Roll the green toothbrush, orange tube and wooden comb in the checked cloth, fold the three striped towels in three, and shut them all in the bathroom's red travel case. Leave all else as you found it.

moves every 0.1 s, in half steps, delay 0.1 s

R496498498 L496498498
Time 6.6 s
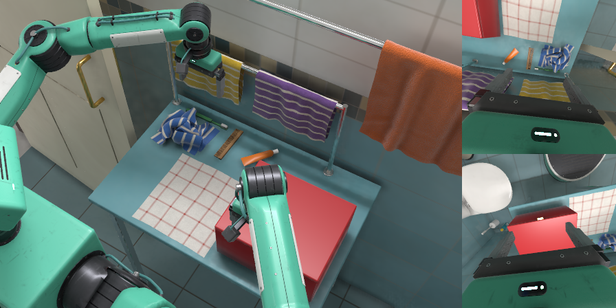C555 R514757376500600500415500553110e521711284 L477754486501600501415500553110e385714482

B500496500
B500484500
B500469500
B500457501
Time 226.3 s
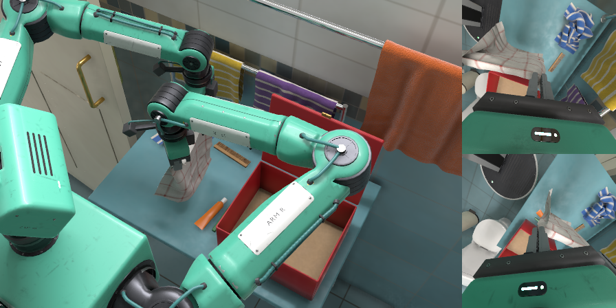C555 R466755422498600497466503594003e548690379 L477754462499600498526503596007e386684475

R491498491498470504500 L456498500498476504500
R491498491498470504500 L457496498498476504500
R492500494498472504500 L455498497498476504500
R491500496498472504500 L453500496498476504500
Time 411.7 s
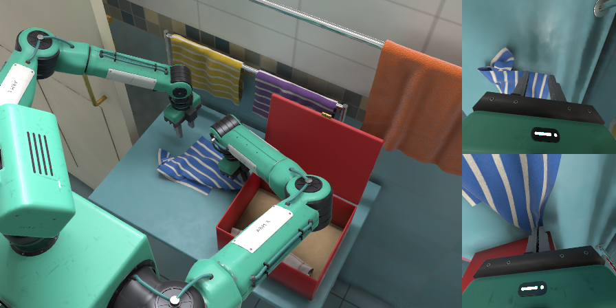C555 R509825453526595484563496577003e539739387 L462815495500600500566500575041e379720480

R498498499 L522534495
R497498501502500501500 L518532495
L513530495503500499500
R496498498501500503500 L511528496e523518493
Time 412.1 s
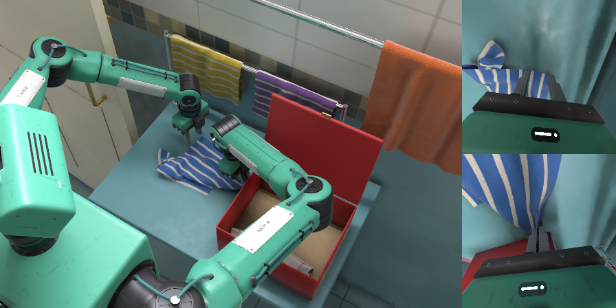C555 R508826454525596485563496577003e539739387 L467822495500600499567501575041e386725478

R496496498 L508522497e525514494
R498498499502500501500 L505514498500500500500
hold
L499500497
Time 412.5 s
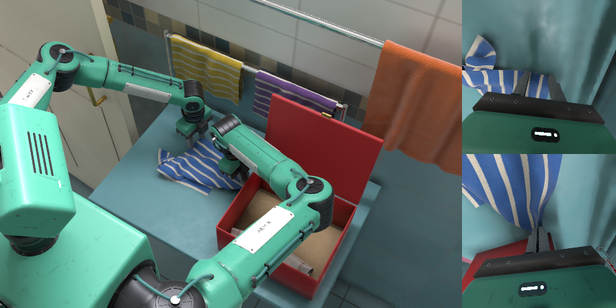C555 R508825454524596485563496577003e539739387 L469828495500600500567500575041e389728477

hold
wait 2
L499500497
L499504497
L499506497
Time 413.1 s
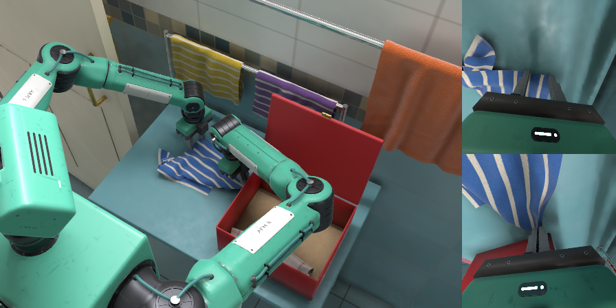C555 R508826454524596486563496577003e539739386 L469828495500600500567500575041e389728477

L501506498500500500497
L499506497500500500496
hold
L497506497500500500503
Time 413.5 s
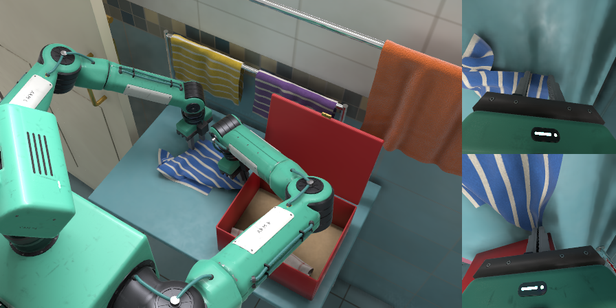C555 R508825454524596486563496577003e539739386 L469829495500600500567500575037e389729477

L497506497500500500497
hold
L496506494499500502490
L494506493
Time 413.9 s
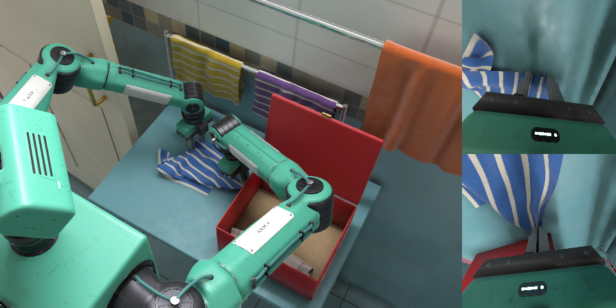C555 R508825454524596486563496577003e539740387 L469829495501600500566499575034e389729477

L494506493500500500493
L494504493
L494504495499500502496
L494506495
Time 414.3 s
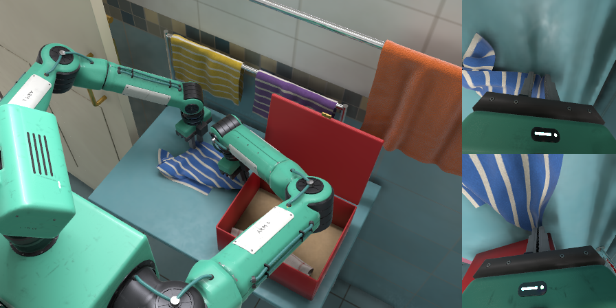C555 R508826454524596486563496577003e539740387 L469829494501600500566499575023e388729477

L494506493500500500494
hold
L494506495499502502494
L493506492499502502494
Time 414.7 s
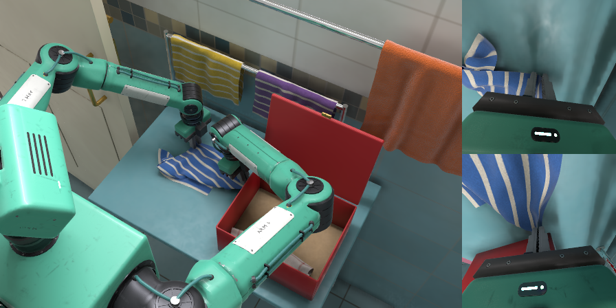C555 R508825454524596486563496577003e539739386 L468829493501600500566499575013e388729477

L491506491
hold
hold
hold
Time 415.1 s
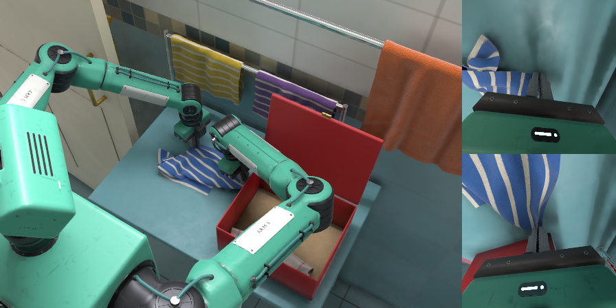C555 R508825454524596486563496577003e539740386 L467829493501600500567500574005e387729477

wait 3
R498494499501500503500 L495498496501498503500
R498488499503502503500 L495492496
R499484497505502504500 L497480497501500503495
R497480497504500506500 L498470495500498500500
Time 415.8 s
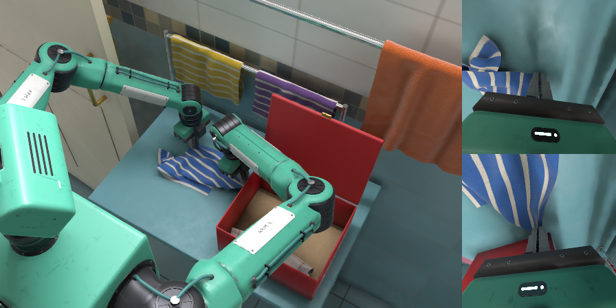C555 R508825454522597486564496577003e540739386 L467829492500600500566500575004e387728478

R497478497503500508500 L496466494
R496478498505500509500 L496468494500498500500
R498478499506500507500 L496470494
R498478499504500506500 L496470494500498500500
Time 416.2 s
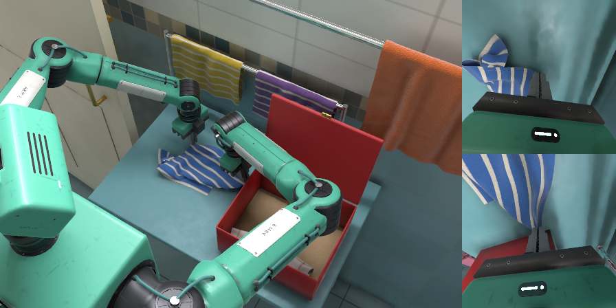C555 R507820454517598489564497577003e543737383 L466822492500600500566500576002e385725478

R496478498504500506500 L496470494500496500500
R498480499 L495474496
R499484497503500503500 L495482496e502488501
R499488497 L497488497
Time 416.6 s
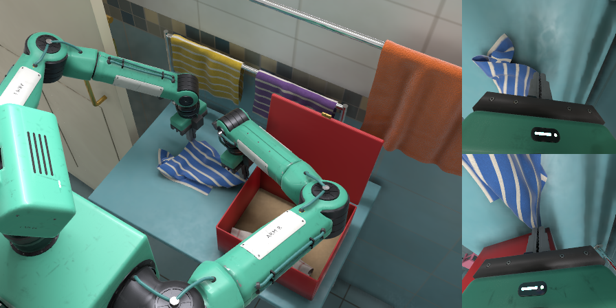C555 R507816454513599492564498577003e546736381 L466816491500600500564500577002e383721479

L499492497
L499496497500498500500
L499498497
hold
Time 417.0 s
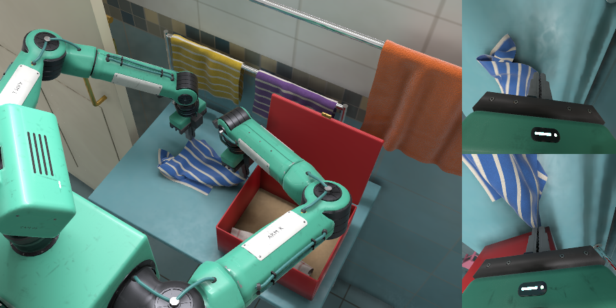C555 R507815454512599493564498577003e547735381 L465815490499600500564500577002e382720479

hold
hold
hold
hold
R494482495503500503500 L493482492
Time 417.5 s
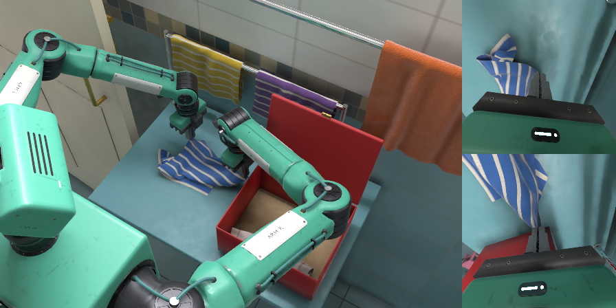C555 R507815454512599493564498577003e546735381 L465815490500600500563500577002e382720479

R490466489504498506500 L485464484503498499500
R487448485507496508500 L479444478
R484436482507496510500 L477432474503498499500
R484430482507496510500e513488491 L474426475503496499500e468456503
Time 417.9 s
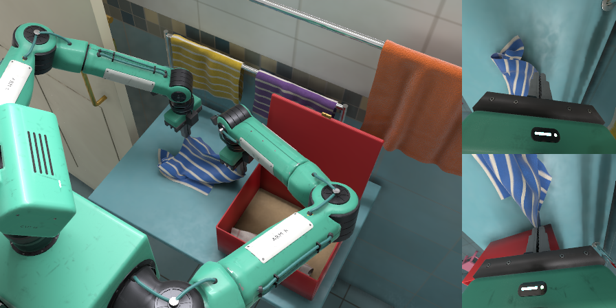C555 R504807452507600497563498578003e550733378 L462806487500600501563499578002e378715480

R484430482507496508500e520474480 L477428474501496498500e468456499
R485432480508496506500 L478428475501496498500e474462499
R487428481506496505500 L480428476e475462497
R489428482504496502500 L483426475503498499500
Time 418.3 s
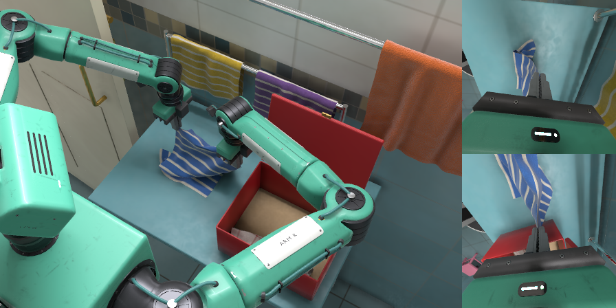C555 R501792448502600503560497580003e555726373 L457791482502600503560496580002e370705480

R490426482504496500500 L485426476503496499500
R489426482503496499500 L487424476503496497500
R490426482503496497500 L486424478503496497500e479460493
R490422484503496497500 L486424478503496497500
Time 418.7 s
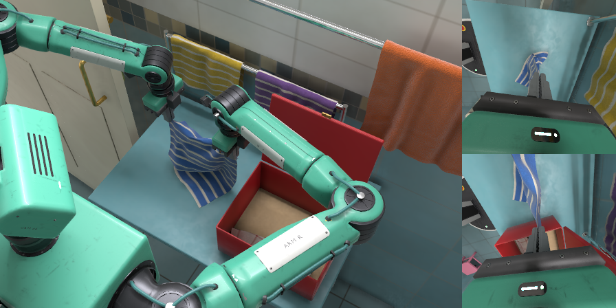C555 R499776445502600506558494581003e558719371 L454775477504600506558493581002e363697479

R490422482503496497500 L486422478503496497500
R490424482503498497500 L488422479505496498500
R492424483504498495500 L489424480505496498500
R491422485504496495500 L489424480503498497500e486462487
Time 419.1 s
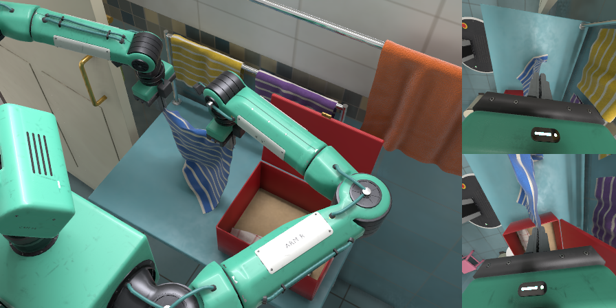C555 R497759442504600509556490582003e558711369 L451758473505599509555489583002e358689477

R493424486504496495500 L489424480503498497500
R494422484504496495500 L489420480505496498500
R495420482504498495500 L492420479506496496500
R499414482506498496500e498450490 L497416477506498496500e492460483
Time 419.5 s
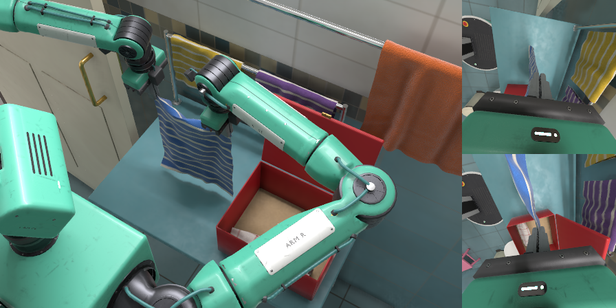C555 R496742439508599512553485583003e558702368 L449741469507599513553485583002e354680474

R503410479506496496500 L501410474506498496500e497456481
R509410475507496494500 L506408472507498494500e502456481
R514414473507498494500 L511412470507496494500
R517424472506498496500e503444464 L516424470506496496500
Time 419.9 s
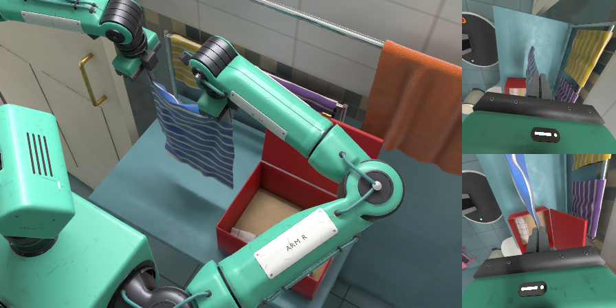C555 R497723435511598518551479584003e558691365 L449722463511598518551479583002e352671470

R520440474504498495500e506446457 L520440470505498498500
R525458474e508468462 L524458471
R528472471e516494465 L529472469501500498500
R540482465e522506457 L540482465501500498500
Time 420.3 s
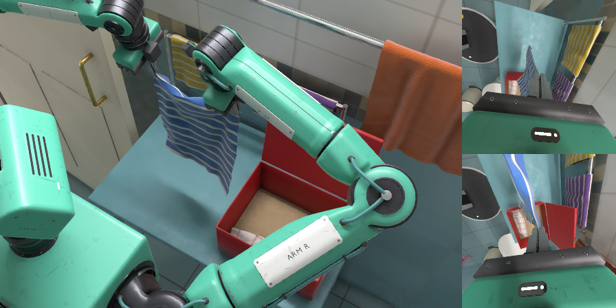C555 R502712429513597520550476583003e560681357 L454711457512597521550476583002e356663467

R551486459 L551486459
R561488453 L561488453
R567488449 L567488449e579478485
R572490447 L572490447e584476479
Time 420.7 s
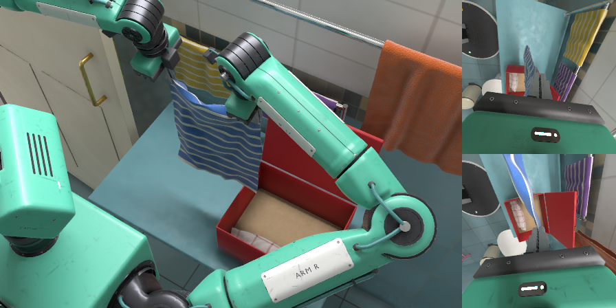C555 R514709421513597520550476583003e565683345 L466708448512597521550476583002e369659465

R572492447 L573492445e585482477
R571496449 L572496447e584488474
R569496450 L569498450e580492473
R565498453 L565500453e576496473
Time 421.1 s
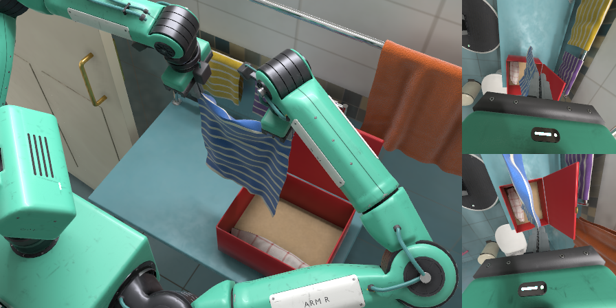C555 R530708409512597520550476583003e570687328 L482707437512597521550476583002e387654459

R560502455 L560502455e573498474
R559508456 L559508456e571502473
R557512456 L559514456e570506472
R553514460 L553516460e562510473
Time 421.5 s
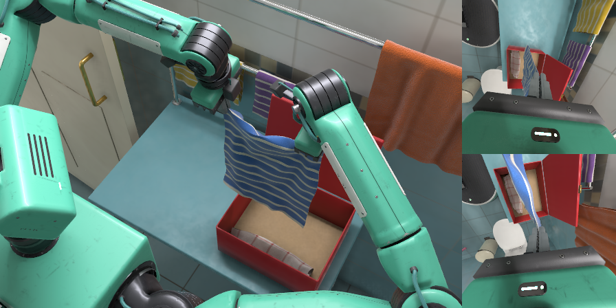C555 R544709399512597520550477584003e572693313 L497708427512597521550476583002e403653453

R546512466 L544514465e553510476
R531510475 L531510475e540508481
R519506482 L518508484
R508502493 L508504493
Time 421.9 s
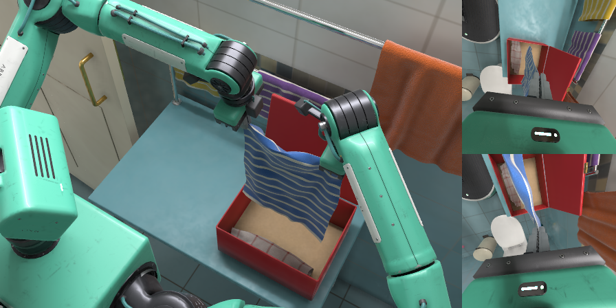C555 R554712393512597520550477583003e572697302 L506711420512597521550476583002e414654447

L499500497
hold
R496496498503500499500
hold
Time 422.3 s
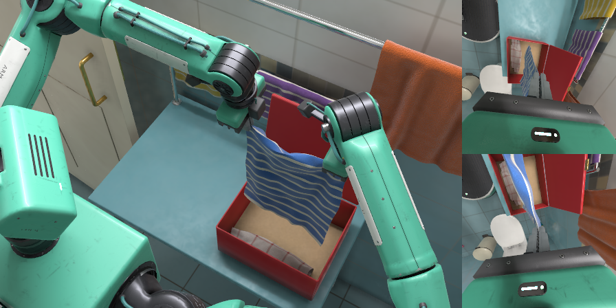C555 R555713392513597520550476583003e572698301 L507712420513597521550476583002e415655447

hold
R496498500
hold
R495498502
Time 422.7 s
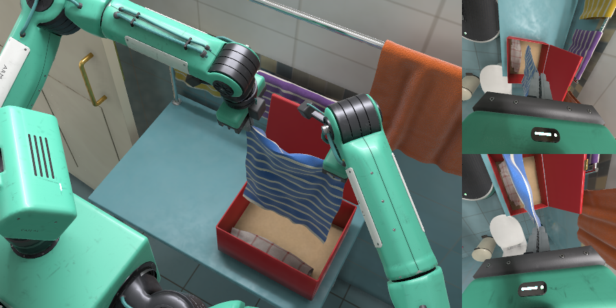C555 R555713392513597521550476583003e572698300 L507712420513597521550476583002e415655447

R494498504 L495498502
hold
hold
hold
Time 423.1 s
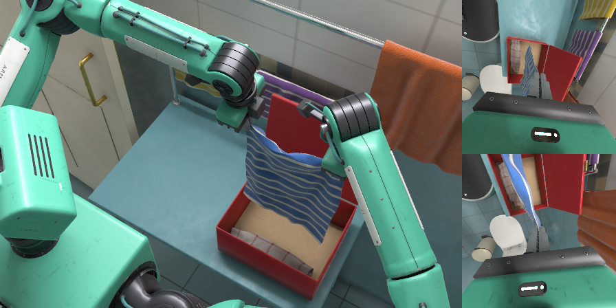C555 R554713393513597521550476583003e572698301 L507712420513597521550476583002e415655447

hold
hold
hold
hold
R494508495 L492508494
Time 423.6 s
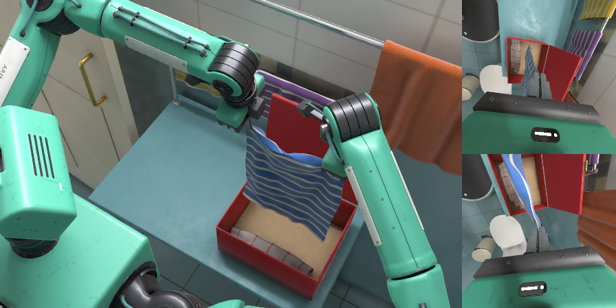C555 R555713393513597521550476583003e572698301 L507712420513597521550476583002e415655447

R492520490500498500500 L490522489
R490532484 L490534484500498500500
R490540482498498499500 L490540482
R492544483 L490544484501498498500e509512504
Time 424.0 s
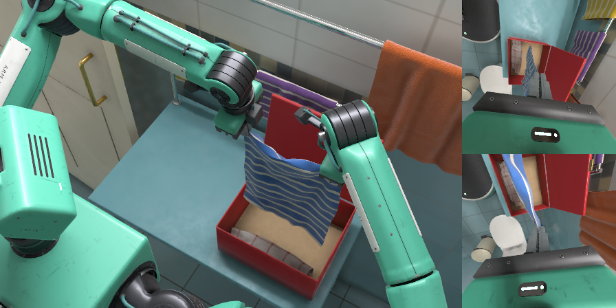C555 R553717391513597521549476584003e572700298 L506716418512597521549476584002e416656448

R492544488500498500500 L491546487e507512503
R492546490 L491546491e511516505
R493546492 L494546495e512518508
R495548496 L495546496e513520506
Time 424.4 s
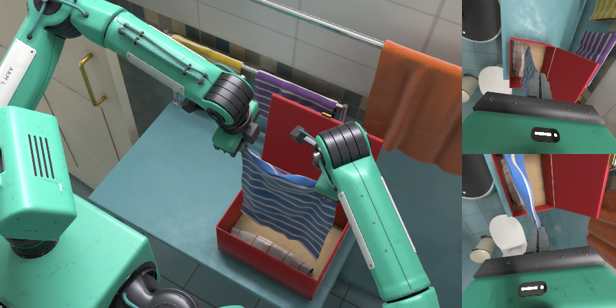C555 R552727388512597520548476584003e572704293 L504727416513597521548475584002e417659449

R496548498 L495548496e513522506
R497546501 L497546501e513522506
R500542504 L499544506e513520506
R505542513503500497500 L505542513501500498500
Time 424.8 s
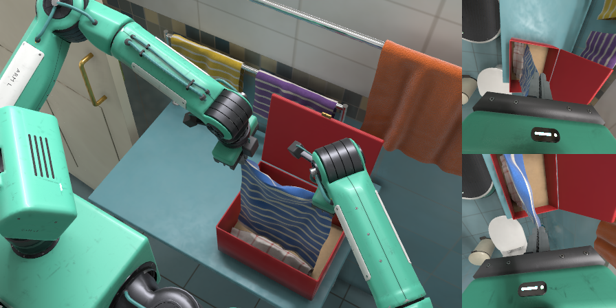C555 R552738388512597520548476584003e571707290 L504737415513597521548475584002e420663450

R510540522 L510540522503500497500
R514534528505500498500 L514536528506500496500
R516530532506500496500 L517532530506500496500
R518524532506500496500 L518524532506500496500
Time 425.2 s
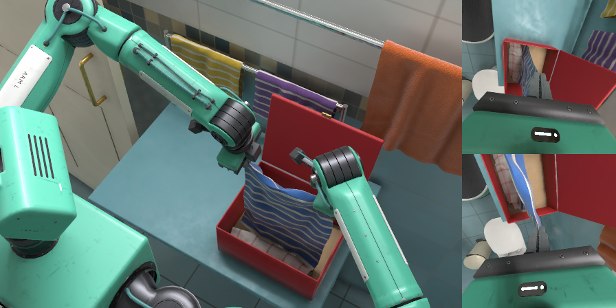C555 R555747392513597522548474584003e572709291 L507747420514596523548473583002e422667451

R519520535506500496500 L519520535506500496500
R520518538507500494500 L520520538507500494500e511514500
R519520540507500494500 L520520538507500494500e511514500
R520522538506500496500 L518522537506500496500e510518502
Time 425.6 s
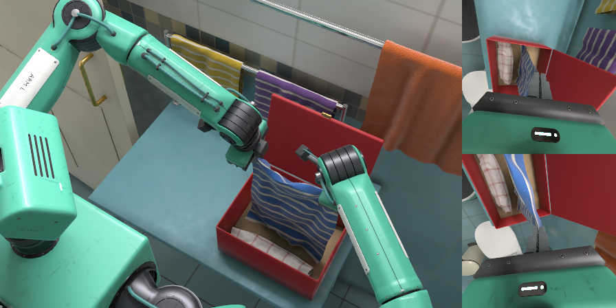C555 R560753400516595526547469583003e573711296 L512752428516595527547468582002e424671452

R519524535506500496500 L519524535504500495500e513522501
R518524532506500496500e503502519 L519526535506500496500
R516524532506500496500 L516526532506500496500
R516526532506500496500 L515528531506500496500
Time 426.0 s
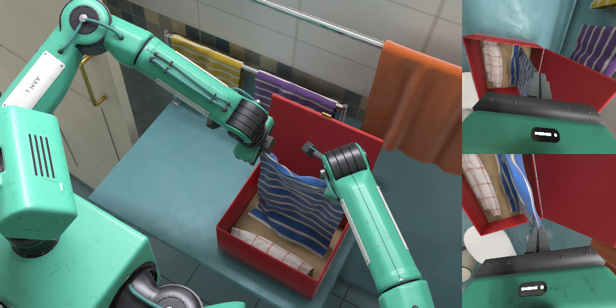C555 R565759408519594530546465581003e573712300 L517758436519593531546464581002e426674452

R516530532506500496500 L516528532504500495500
R514526528506500496500 L516526527504500495500
R512522523506500496500 L512524523504500495500
R508516517 L508518517
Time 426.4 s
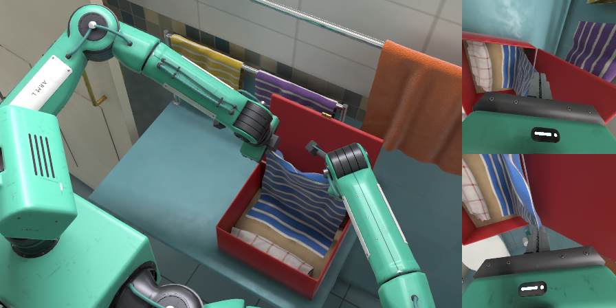C555 R569765415521592534545460580003e574714305 L521764443521592534545460580002e428679453

R504510511 L504512511503500497500
R500504504
hold
hold
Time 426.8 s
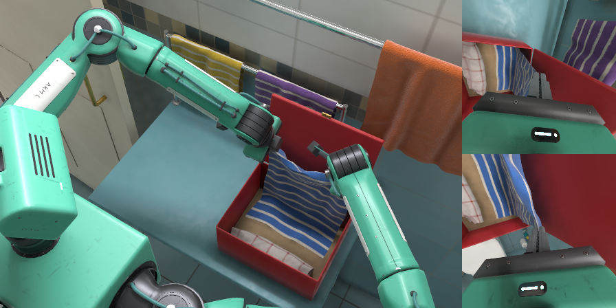C555 R571768418522591535545459579003e574715306 L523768445522591536545458579002e429682453

hold
hold
hold
R499496497
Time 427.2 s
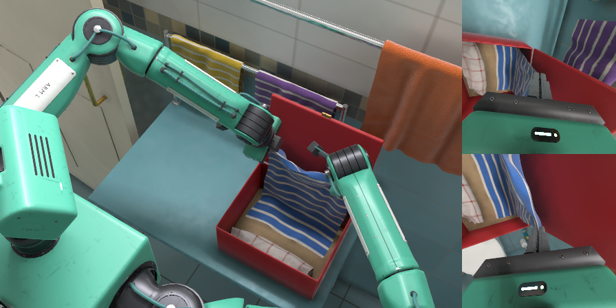C555 R571768418522591535545459579003e574715306 L523768445523591536545458579002e429682453

hold
hold
hold
hold
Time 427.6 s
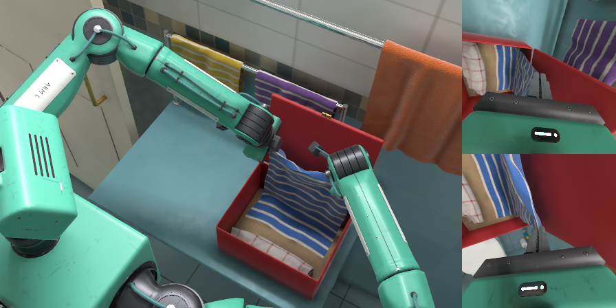C555 R571768417522591535545459579003e574715306 L523768445522591536545458579002e429682453

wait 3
R498498504501500498500 L501500503
R500502509 L503502508
R503506512503500499500 L502506510
R506506511 L504508511
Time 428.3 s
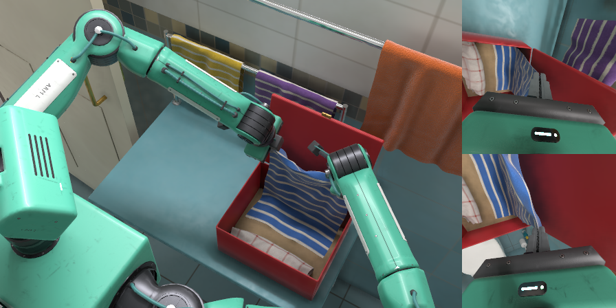C555 R571769419522591536545458579003e574715307 L523768446522591536545458579002e429682453

R503508508 L503508508
R500510504 L500510504
R499512502 L499512502e509508495
R499512502 L497514501
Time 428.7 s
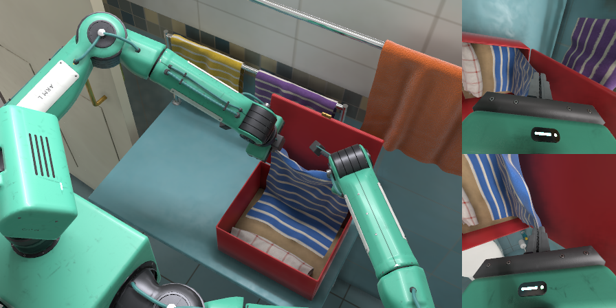C555 R573771421522590536545457579003e574716308 L524771448522591536545458579002e430684454

R497514501 L497512501
R497512501 L497512501
R497510501 L498510499
R496506498 L496506498
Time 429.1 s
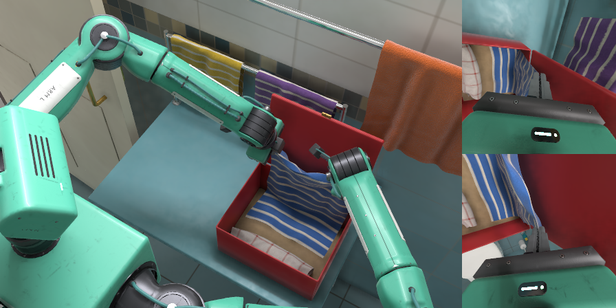C555 R573775421522590536545457579003e574717309 L525774448522591536545458579002e431686453

R496502498 L496502498
hold
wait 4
R494504493 L494504495499500502500
R491512487497500501500 L490512489
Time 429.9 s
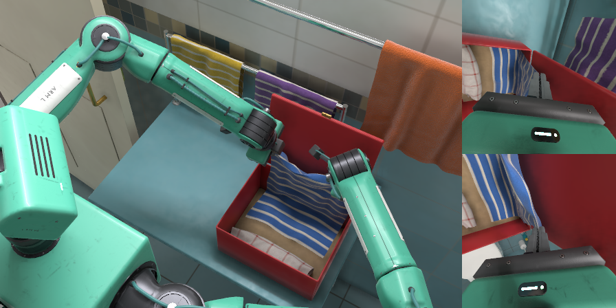C555 R573776421522590536545457579003e574718309 L525775448522591536545458579002e431686453

R489520482 L487520481497500501500
R486524478497500503500 L484524477497500503500
R482526477495500502500 L482526477497500503500
R482526477495500502500 L483526475495500502500
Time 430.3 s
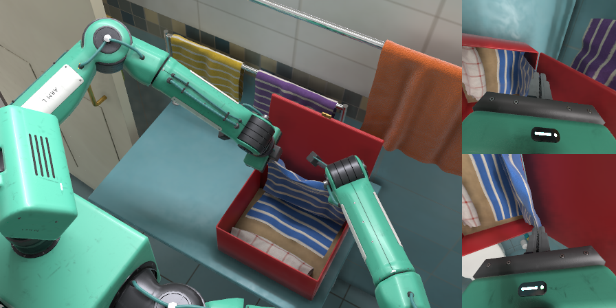C555 R571780417521591535545460580003e574719307 L523779445521592534545460580002e432689454

R483524475495500502500e499500493 L481524474495500502500e507512499
R482522472494500504500 L479522473494500504500e508510497
R479520473494500504500 L480522471494500504500
R479522473495500502500 L480524471494500504500
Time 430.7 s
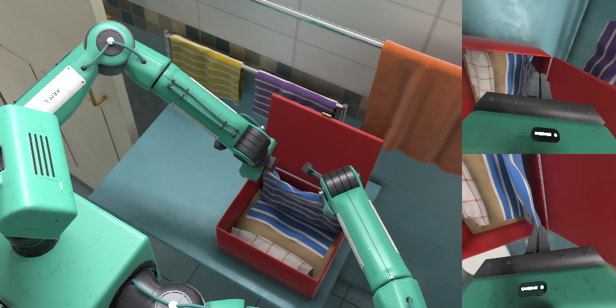C555 R568786412519593530546464581003e574719305 L519785440519593531546464581002e433690454

R482522472495500502500 L482522472495500502500
R482522472496500505500 L481520474495500502500
R482522472496500505500 L479522473494500504500
R480522471494500504500 L480524471
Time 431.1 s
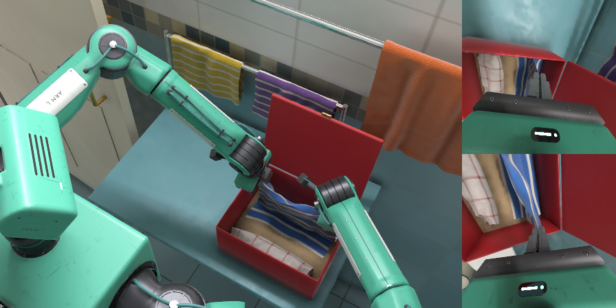C555 R564791406517595527547468582003e573721302 L516790434516595527547469582002e433693454

R479522473494500504500 L482522472497500503500
R481522474495500502500 L481520474494500504500
R485520476495500502500 L482520477494498504500e505512498
R486518478495500502500 L484518477495500502500
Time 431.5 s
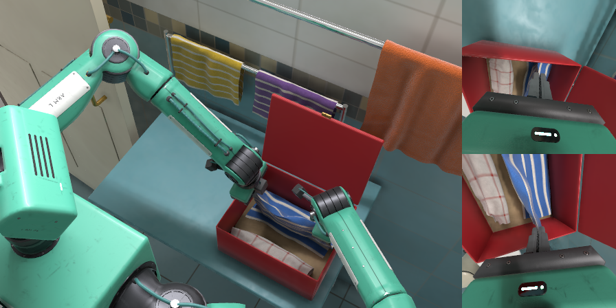C555 R560797400514596523548473584003e573722299 L512796428514596523548473584002e434697454

R488512483 L488512483497500501500
R490508489497500501500 L491508491497500501500
L494502495
hold
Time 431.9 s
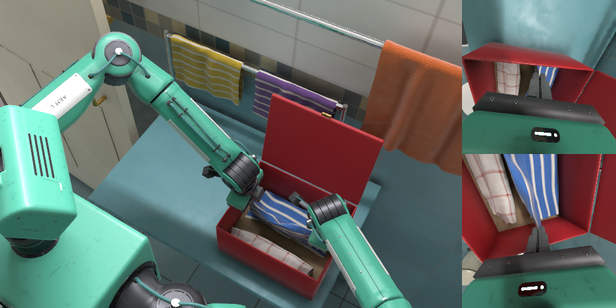C555 R558800397513597521548476584003e573722298 L510799424512597520548476584002e434698454

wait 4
L498498499
hold
hold
hold
R496504498498500499500 L496506498
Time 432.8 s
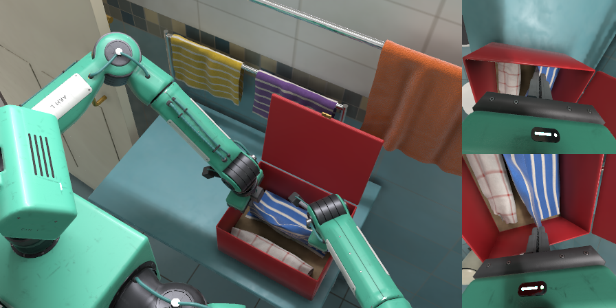C555 R558800397513597520548476584003e573722298 L510799424512597520548476584002e434698454

R496512498497500497500 L496514498
R498520499494502493500 L497522501
R497524501493502492500 L497524501
R499524502493502492500 L498524504497500501500
